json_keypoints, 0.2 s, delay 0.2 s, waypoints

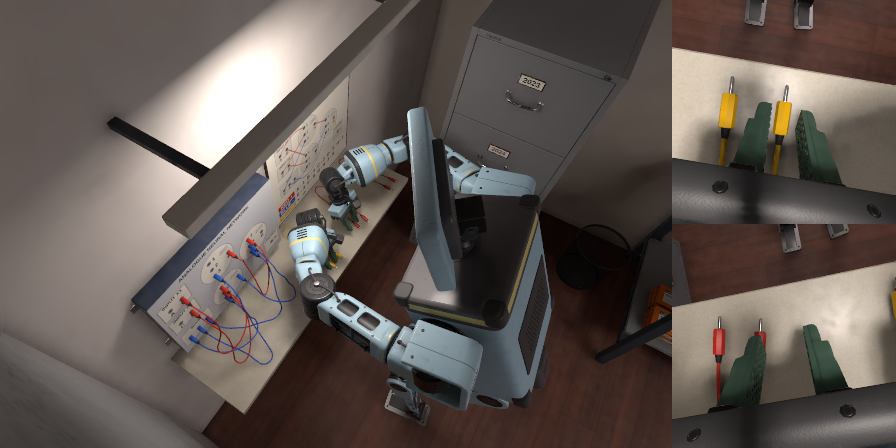R 464 -196 55, -41 3 -91, 7 100 0, 33. L 466 -38 17, -41 7 -91, 16 99 1, 22. Base. Camera 151 576 1346, 24 -48 -84, -89 -45 1
{"right": {"points": [512.6, -199.5, 164.3, 461.7, -222.5, 54.7, 465.5, -169.1, 54.8]}, "left": {"points": [515.7, -46.3, 126.4, 469.8, -16.8, 17.5, 463.0, -58.7, 17.2]}, "base": [0.0, 0.0, 0.000]}

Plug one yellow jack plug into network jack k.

{"right": {"points": [512.3, -199.0, 164.1, 461.4, -222.6, 54.7, 464.9, -169.2, 54.6]}, "left": {"points": [517.2, -46.1, 123.8, 469.8, -27.5, 14.7, 466.5, -47.6, 14.6]}, "base": [0.0, -0.4, 0.000]}
